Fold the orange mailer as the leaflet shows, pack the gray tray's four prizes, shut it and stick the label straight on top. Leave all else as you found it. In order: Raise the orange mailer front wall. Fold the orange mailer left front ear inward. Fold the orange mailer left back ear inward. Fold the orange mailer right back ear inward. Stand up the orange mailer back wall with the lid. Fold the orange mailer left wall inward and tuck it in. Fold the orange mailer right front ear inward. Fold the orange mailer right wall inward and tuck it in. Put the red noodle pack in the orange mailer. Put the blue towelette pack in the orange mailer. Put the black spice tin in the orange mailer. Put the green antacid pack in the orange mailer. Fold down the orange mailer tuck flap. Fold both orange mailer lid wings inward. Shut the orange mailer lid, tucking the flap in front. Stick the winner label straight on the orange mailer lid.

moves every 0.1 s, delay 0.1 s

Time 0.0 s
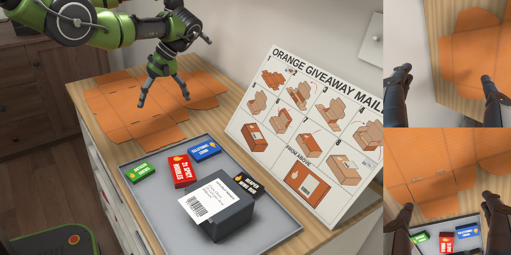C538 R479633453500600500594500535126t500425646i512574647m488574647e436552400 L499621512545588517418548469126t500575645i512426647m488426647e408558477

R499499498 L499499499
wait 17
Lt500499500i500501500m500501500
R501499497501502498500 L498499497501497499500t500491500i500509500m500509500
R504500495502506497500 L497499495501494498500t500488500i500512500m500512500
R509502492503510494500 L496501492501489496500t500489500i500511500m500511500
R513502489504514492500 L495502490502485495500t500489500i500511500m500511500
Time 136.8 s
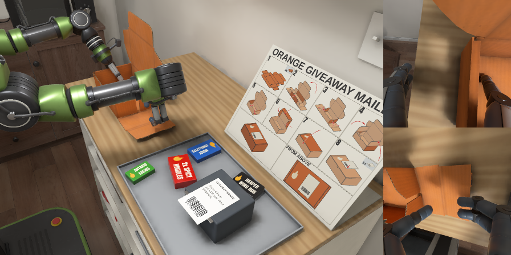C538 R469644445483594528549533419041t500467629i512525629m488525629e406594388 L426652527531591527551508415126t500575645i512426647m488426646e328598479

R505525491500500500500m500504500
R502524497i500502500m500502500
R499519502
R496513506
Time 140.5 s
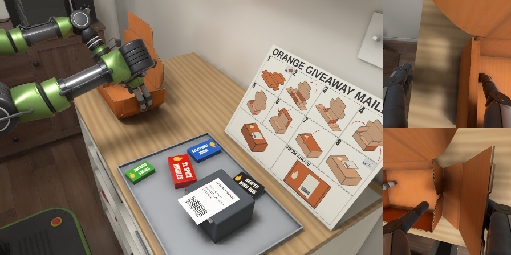C538 R457638461505595530560521423069t500456644i512542645m488542646e391597387 L426652527531591528551509415126t500575645i512426647m488426646e328598479

Ri500499501
hold
R500500500t500493501i500506502m500507501 Lt500498501
R499500501499499499500t500485501i500516502m500516501
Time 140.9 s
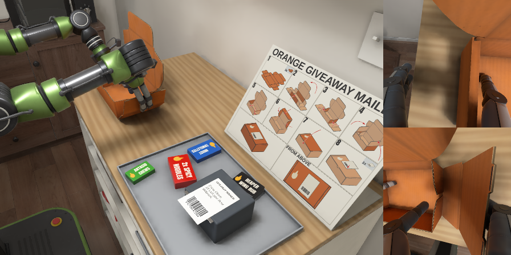C538 R457638461505595530560521423070t500456644i512543645m488542646e391597387 L426652527531591528551509415126t500575646i512426647m488426646e328598479

R497500502499498498500i500518501 Lt500498500
R495499503499497496500i500511500m500512500
R493499503499496495500i500502499
R491499504498495495500m500504500 Lt500498500
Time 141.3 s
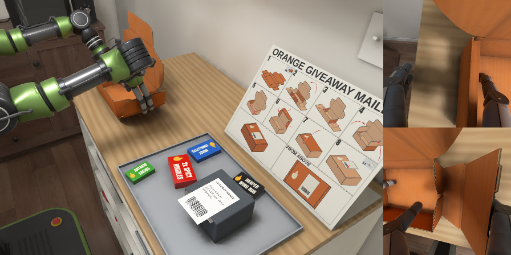C538 R456637461507595529563518424101t500442646i512560647m488559647e390598387 L426652527531591528551509415126t500575646i512426647m488426646e328598479

R490499504498495495500
R490499504498495494500m500499500
R490499504498495494500
R490499504498495494500i500499500m500497500
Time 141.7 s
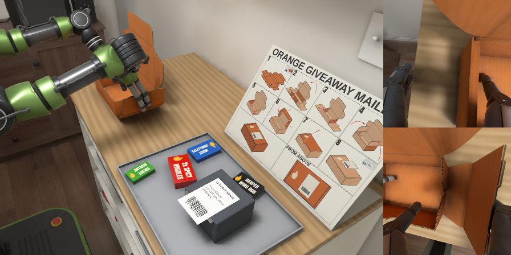C538 R453637463511595527568513428102t500441645i512559646m488562646e389598387 L426652527531591528551509415126t500575645i512426647m488426646e328598479

R490498505498495494500
R490499505499495494500m500498500
R490498505499495494500t500492500i500505501m500506500
R489499503500495495500t500484500i500514501m500516500
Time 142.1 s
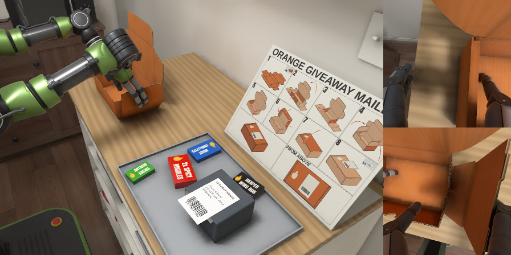C538 R450636464517595526573506432102t500441645i512561646m488560646e386598386 L426652527531591528551509415126t500575645i512426647m488426646e329598479

R489499503500494496500t500486500i500511501m500514500 Lt500498502
R490499502501494498500t500491500i500511499m500512499
R490499501502494498500i500505499m500503500
R489499500503494499500m500499500
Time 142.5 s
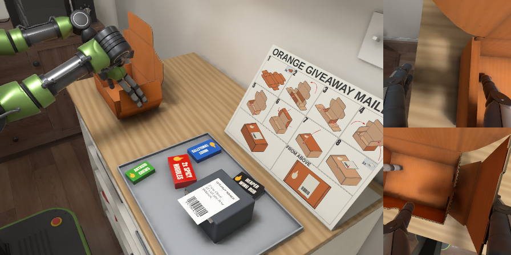C538 R446636466520594527577502437126t500426646i512576646m488576646e384598385 L426652527531591528551509415126t500575646i512426647m488426646e328598479

R489499500503493499500m500496501
R489499500503493499500i500498501
R490499501503494499500i500496502
R490499501502494498500i500495502 Lt500498500
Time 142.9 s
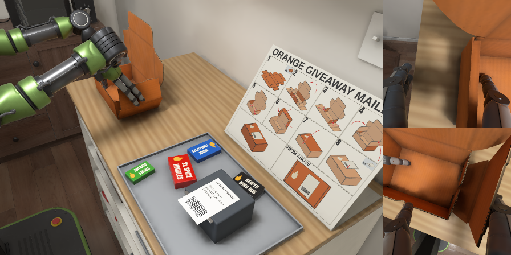C538 R442635466519593533583503444126t500425646i512579645m488574647e381599383 L426652527531591528551509415126t500575646i512426647m488426646e328598479

R490499500502494498500i500495502
R490499500502494498500i500495501
R491501501501494497500
R493503502498494494500i500496501
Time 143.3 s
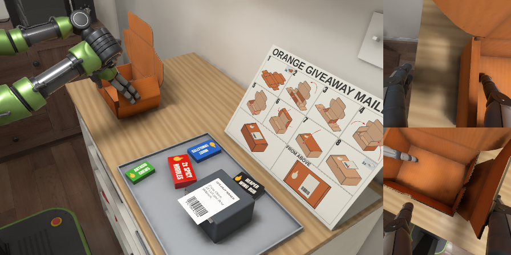C538 R439635466519591536586502449126t500425646i512576646m488574647e380599381 L426652527531591528551509415126t500575645i512426647m488426646e328598479

R494506502495495491500i500496501
R496508502492496488500
R498510503491497487500i500495502
R501509505492497488500
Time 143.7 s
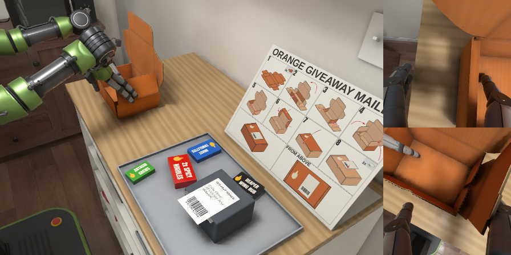C538 R437636467526591533589491455126t500425646i512575646m488574647e378599381 L426652527531591528551509415126t500575645i512426647m488426646e329598479

R503507507493497491500 Lt500498502
R505504508495497494500
R507503510496498497500
R508502510497498499500
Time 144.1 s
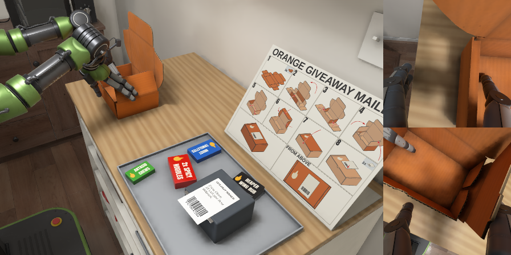C538 R437639469536590526588476459126t500425646i512572647m488574647e379599382 L426652527531591528552509415126t500575646i512426647m488426646e328598479

R507501510i500499501
R505501507499499500500
R504500505499499500500 Lt500497500
Ri500499500
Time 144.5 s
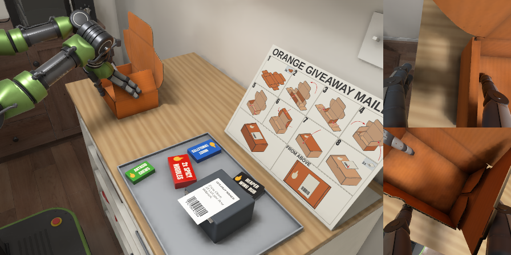C538 R439639472536590524589474462126t500424646i512573647m488574647e382599386 L426652527531591528551509415126t500575646i512426647m488426646e328598479

hold
Rt500501500
L498511498
hold
R501500501i500499500 L498512498
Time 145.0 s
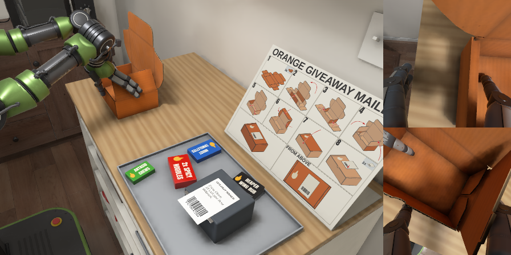C538 R440639472536590523589474463126t500424645i512574647m488574647e383598386 L426652527531591528552509415126t500575645i512426647m488426646e329598479

R500499503500499499500t500502500 Lt500498502
R498498506499498498500
R496497509498497497500
R494497512498497497500
R493497515499497498500i500498501 Lt500497501
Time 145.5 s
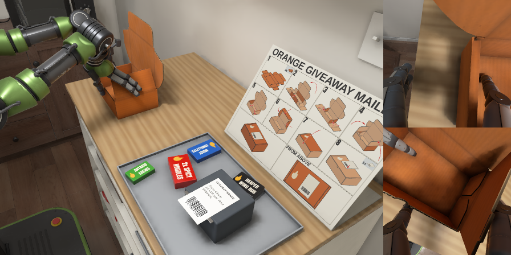C538 R439639474537590523589472465126t500425645i512575646m488574647e383598387 L426652527531591528552509415126t500575646i512426647m488426646e328598479

R492499516499497500500t500500501
R492501516500497502500i500495503
R492504516501498504500i500493503
R493508515501499506500i500491504
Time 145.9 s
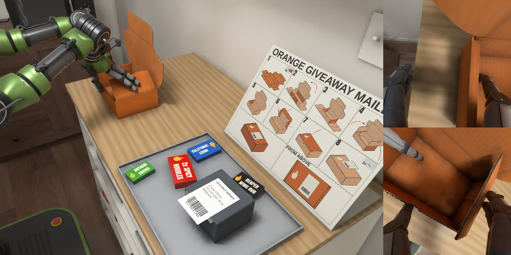C538 R436638478538590523590470468126t500425645i512579644m488576646e384598390 L426652527531591528551509415126t500575646i512426647m488426646e328598479

R494510514500500507500i500491504m500496502
R495513512498500509500i500492503m500494502
R497514509497501512500i500494502m500491503
R500517505497501516500i500499500m500489504
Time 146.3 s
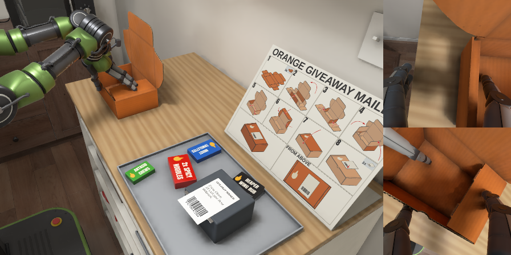C538 R434640483532592522592476468126t500425646i512572648m488581644e386597394 L426652527531591528552509415126t500575645i512426647m488426646e328598479

R503518501498501518500i500503499m500487506
R505519496499500519500i500504498m500488505
R507517492499501517500t500499500m500491504
R507513489499501513500i500502499
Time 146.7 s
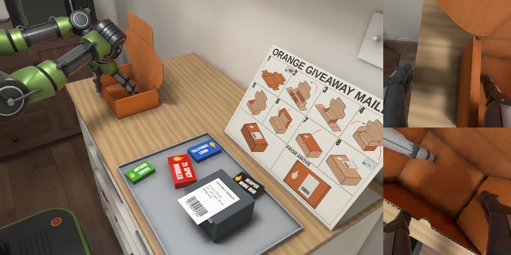C538 R434646485515597519594492468126t500425646i512572648m488572647e391595399 L426653527531591528552508415126t500576645i512426647m488426646e328598479

R508509488499501509500m500499501 Lt500496502
R509505487t500502500m500502499
R510503486t500503501m500505498
R509503486t500504501m500508497 Lt500493503
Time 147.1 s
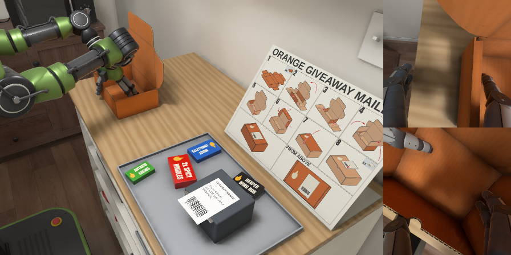C538 R436649481503598518595503469126t500423645i512574647m488563650e395595400 L426653527531591528552508415126t500579644i512426647m488426646e328598479

R508504487m500512496
R506507488t500504501m500515495 L497511498t500488505
R505509489m500519494 L497511499t500486506
R505510490t500503501m500521492 L497512500t500484507
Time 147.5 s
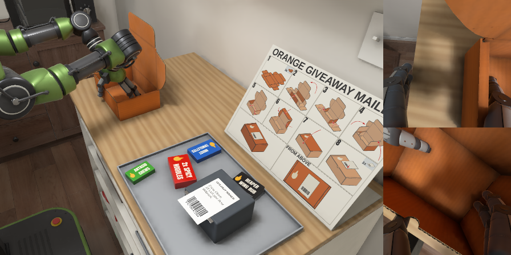C538 R437649479504598519595502470126t500424645i512574646m488560651e395595399 L427653526530591528552509415126t500583642i512426647m488426646e328598479

R504511492t500502501m500525491 Lt500482507
R504511492m500528489 Lt500480508
Rt500501501m500530488 L497513501t500479508
Rm500532486 Lt500477509
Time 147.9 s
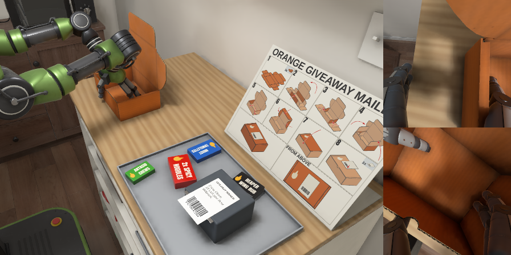C538 R437649479505598519595501470124t500426645i512574646m488560651e395595399 L427653526530591528552509415126t500583642i512426647m488426646e329598479

Rm500535485 Lt500476509
Rm500537483 Lt500474509
Rm500538481 Lt500473509
Rt500499500m500539479 Lt500472509
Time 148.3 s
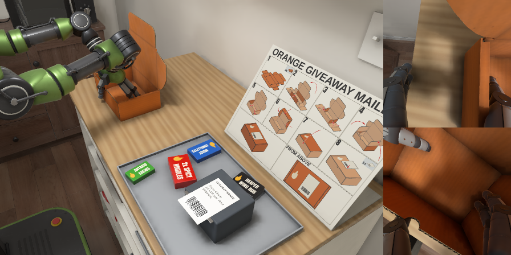C538 R437650479505598518595501470125t500426646i512574646m488562651e394595399 L427653526531591527552508415126t500581642i512426647m488426646e329598479

Rm500537477 Lt500471509
Rm500534477 Lt500471510
Rm500528479 Lt500471509
R504502496499502501500 Lt500470509
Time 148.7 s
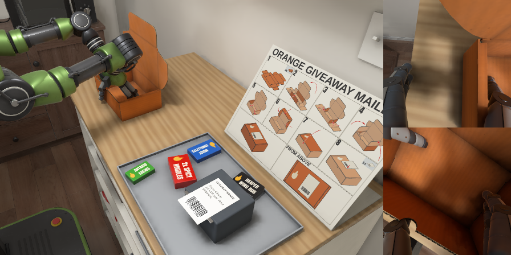C538 R437651478503598518595503469126t500425646i512574646m488578646e395595399 L427653525531591527552507415126t500579643i512426647m488426646e329598479

Rm500526480 L495515503t500469509
Rm500524481 L495516502t500468510
Rm500521483 L495518502507500506500t500468509
Rm500519484 L495519503t500468509
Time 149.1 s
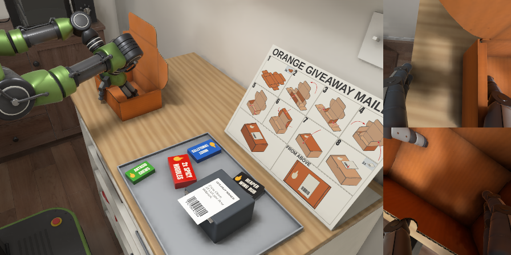C538 R437651478502598518595504470126t500425646i512574646m488579646e395595399 L427653525532591527552507415126t500578644i512426647m488426646e329598479

R504502496m500517485 L494520503t500468509
Rm500513487
Rm500512490 Lt500468509
Rm500513492 L494520504508500507500t500468509
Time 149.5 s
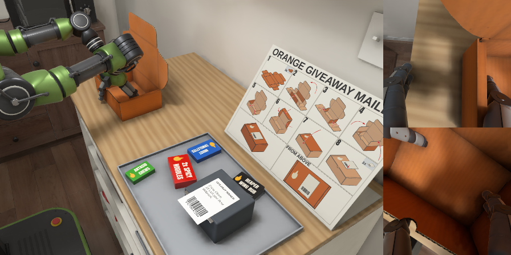C538 R437652478502598518595503470126t500425646i512574646m488576643e395595399 L427653525532591526551506414126t500577645i512426647m488426646e328598479

Rm500514493 Lt500467509
Rm500514494
Rm500514495 Lt500467508
Rm500514495
Rm500513496 Lt500466508
L494520504
R503501497m500511496
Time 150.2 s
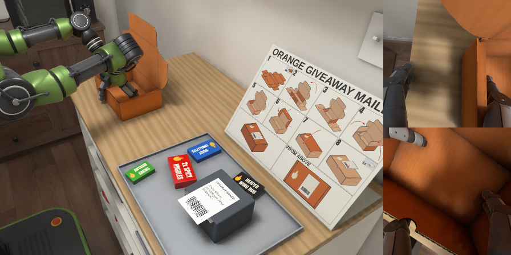C538 R438651477503598517595503470126t500425646i512574646m488576645e395595399 L428653525533591525551505414126t500577645i512426647m488426646e328598479

R502500497
R502498497m500511495
R502495498m500511495
R502493498m500511495
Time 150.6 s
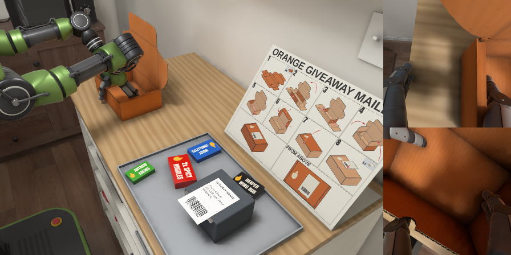C538 R438651477502598518595503470126t500425646i512574646m488575646e395595399 L428653525533591525551505414126t500576645i512426647m488426646e328598479

R502492498m500511495
R503493497
R504495495
R505496494
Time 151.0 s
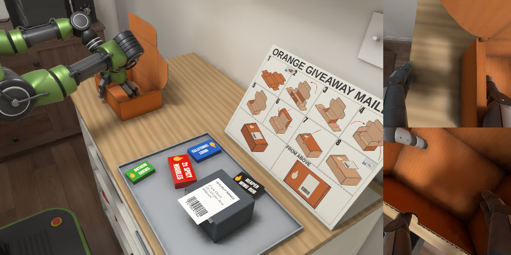C538 R438649477502598518595504469126t500425646i512574646m488572648e395595399 L428653525533591525551505414126t500576645i512426647m488426646e328598479

R505497493m500515493
R505498493m500517492 Lt500466508
R505499492m500519491
R505499493m500520490
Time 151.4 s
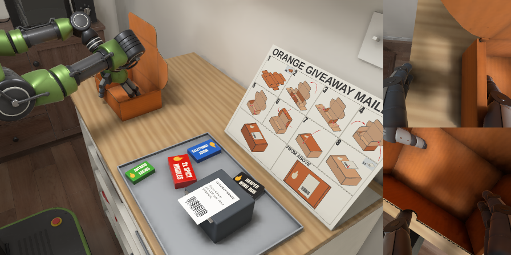C538 R439648476501598519595505470126t500425646i512574646m488567650e395595398 L428653525533591525551505414126t500577645i512426647m488426646e328598479

Rm500522488
Rm500524487
Rm500527486
Rm500529485
R504499494m500530485
Rm500531484
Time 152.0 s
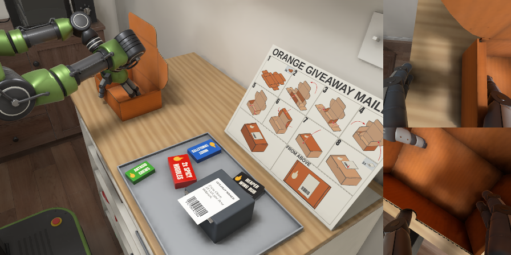C538 R439648476501598518596505471126t500425646i512574646m488568649e396595398 L428653525533591525551505414126t500577645i512426647m488426646e328598479

Rm500532483
Rm500532482
Rm500533481
R505500493m500533481
R505501493m500534480
R505503494m500535479
R505505494m500535478
R505507494m500536478
R506509493m500536477
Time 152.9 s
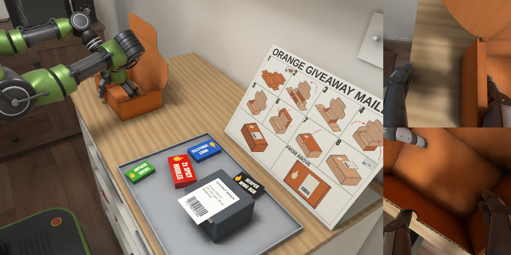C538 R438648476501598518596504471126t500425646i512574646m488570648e395595398 L427653525533591525551505414126t500577645i512426647m488426646e328598479

R506510493m500536477
R507510493m500536477 L494521504
R507510493m500536477
hold
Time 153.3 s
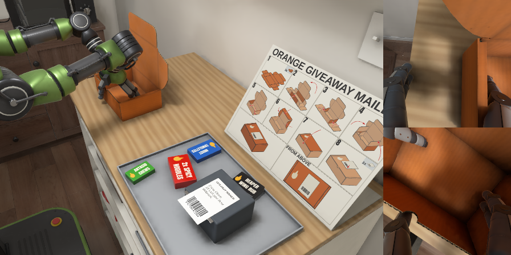C538 R438649476503598518596502471126t500425646i512574646m488572647e395595398 L427653525533591526552505415126t500577645i512426647m488426646e329598479

hold
Rm500536476
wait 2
R506505494
R504504496499503502500
R501500500499502503500m500536476 Lt500465508
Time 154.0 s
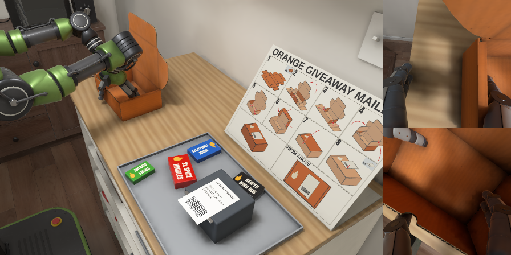C538 R438650476504598518596502471126t500425646i512574646m488573647e395595398 L427653525533591525552505415126t500577645i512426647m488426646e329598479

R498495503500501504500
R498485504501501505500
R498474504501502506500
R500467503501504507500m500524481
